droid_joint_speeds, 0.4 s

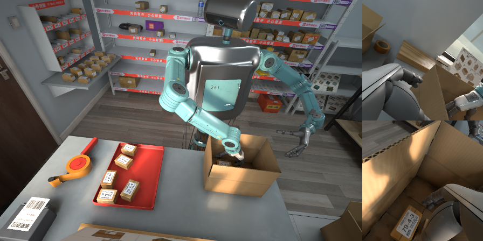R joints 88 14 -115 83 106 -46 -11, 404 -13 114, -27 -24 -93, 23 92 -31, 94, tips 15 -8 124, 21 102 126, 4 101 126. L joints 7 66 -22 103 129 -39 17, 413 238 228, -14 -96 -26, -96 7 27, 96, tips 15 12 123, 21 -106 124, 4 -106 126. Torso joints 459. Base. Camera 864 -359 797, -74 15 -66, 14 99 6

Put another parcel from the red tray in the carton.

[0.40, 0.21, 0.23, 0.30, 0.19, -0.36, 0.10, 0.02, 0.000, 0.000, 0.000, 0.000, 0.000, 0.000, 0.000, 0.000, 0.000, 0.00, -0.01, 0.00, -0.01, 0.00, 0.00, -0.01, 0.00, 0.000, 0.000, 0.000, 0.000, 0.000, 0.000, 0.000, 0.000, 0.000, 0.005, 0.000, 0.000, 0.000]
